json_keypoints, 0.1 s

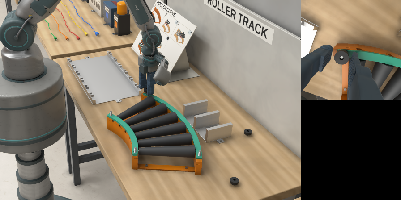R 446 -273 938, 0 0 -100, -7 -100 0, 41. Base. Camera -552 -1433 1838, 56 64 -52, 77 -64 3
{"arm": {"points": [446.3, -273.4, 1057.7, 448.4, -242.9, 937.7, 444.1, -303.3, 937.6]}, "base": [0.0, 0.0, 0.000]}

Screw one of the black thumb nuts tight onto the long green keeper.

{"arm": {"points": [455.3, -271.2, 1058.3, 442.4, -243.2, 938.4, 467.6, -298.4, 938.2]}}
